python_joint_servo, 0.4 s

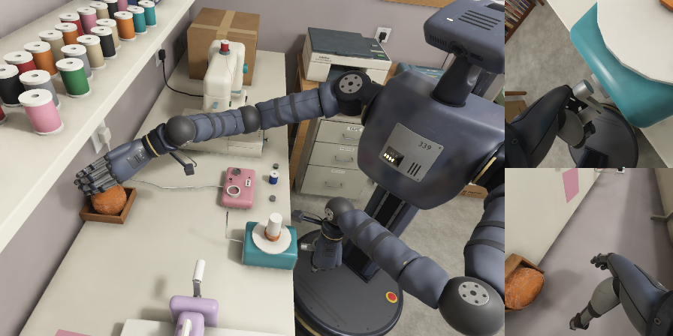R joints 52 43 -30 82 17 -58 -32, 728 -461 955, 44 -75 -50, 86 50 0, 96, tips 15 -18 120, 21 112 121, 4 112 122, -13 113 118, -28 110 98. L joints 78 10 -109 112 68 -82 152, 334 -40 717, -35 -35 -87, -61 -62 49, 0, tips 17 -40 105, 20 -52 107, 7 -44 66, -10 -42 58, -22 -41 53. Torso joints 593. Camera 848 155 1506, -53 -51 -68, -75 66 9
right.servo_j([0.904, 0.757, -0.532, 1.431, 0.304, -1.018, -0.551])
right.gripper.move(0.096)
right.move_thumb(0.015, -0.018, 0.120)
right.move_index(0.021, 0.112, 0.121)
right.move_middle(0.004, 0.112, 0.122)
right.move_ring(-0.013, 0.113, 0.118)
right.move_little(-0.028, 0.110, 0.098)
left.servo_j([1.370, 0.182, -1.895, 1.956, 1.180, -1.439, 2.652])
left.gripper.move(0.000)
left.move_thumb(0.017, -0.040, 0.105)
left.move_index(0.020, -0.052, 0.107)
left.move_middle(0.007, -0.044, 0.066)
left.move_ring(-0.010, -0.042, 0.058)
left.move_little(-0.022, -0.041, 0.053)
torso.move(0.593)

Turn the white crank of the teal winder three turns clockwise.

right.servo_j([0.905, 0.756, -0.532, 1.432, 0.301, -1.020, -0.550])
right.move_thumb(0.016, -0.018, 0.120)
right.move_index(0.021, 0.111, 0.121)
left.servo_j([1.446, 0.345, -1.846, 1.982, 1.254, -1.427, 2.489])
left.move_thumb(0.017, -0.042, 0.105)
left.move_index(0.020, -0.051, 0.107)
left.move_middle(0.007, -0.044, 0.067)
left.move_ring(-0.010, -0.042, 0.061)
left.move_little(-0.021, -0.040, 0.054)
